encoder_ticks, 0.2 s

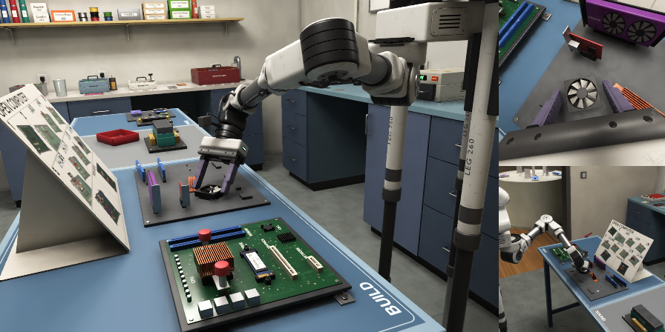R joints -44 106 105 126 117 94 -131, 712 -1 21, 44 47 -77, 73 -69 0, 72. Torso joints 639. Base. Camera 805 848 335, -21 -93 -30, -97 23 -5
1549,3255,3246,3480,3376,3115,562,72,639,0,0,2048

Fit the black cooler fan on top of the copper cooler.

1550,3254,3249,3479,3378,3114,560,32,639,0,0,2048
